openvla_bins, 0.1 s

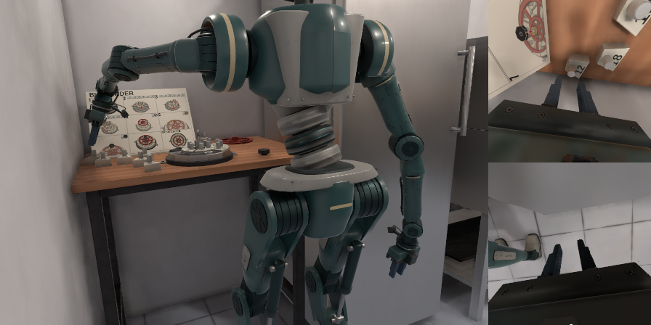R 563 408 1210, -7 90 43, 90 -13 41, 30. L -566 -78 1218, -31 94 12, 27 21 -94, 30. Base. Camera 1131, -4 -97 -22

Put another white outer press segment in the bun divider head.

128 128 128 128 128 128 70 129 131 128 126 128 129 69 128 128 128
